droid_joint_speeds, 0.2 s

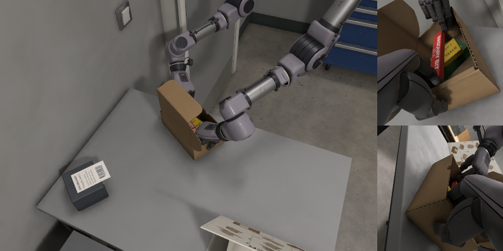R joints 13 -4 73 47 -66 -108, 521 -102 42, 43 15 -89, 2 98 18, 3, tips 12 39 121, 21 57 123, 5 58 123, -12 42 56, -28 39 51. L joints 27 -4 56 38 -69 -88, 565 111 50, 16 -6 -99, -22 97 -9, 8, tips 10 -34 125, 21 -55 125, 5 -59 124, -12 -43 56, -28 -40 51. Torso joints 690. Base. Camera 977 649 1012, -33 -53 -78, -81 59 -5

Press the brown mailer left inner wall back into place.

[0.00, 0.00, -0.01, 0.00, 0.00, -0.01, 1.00, 0.000, 0.000, 0.000, 0.000, 0.000, 0.000, 0.000, 0.000, 0.000, 0.000, 0.000, 0.000, 0.000, 0.000, 0.000, 0.00, 0.00, 0.00, 0.02, -0.01, -0.04, 0.89, 0.000, 0.016, -0.003, 0.000, -0.014, 0.002, 0.000, -0.017, 0.002, 0.000, 0.000, 0.000, 0.000, 0.000, 0.000, 0.002, 0.000, 0.000, 0.00]
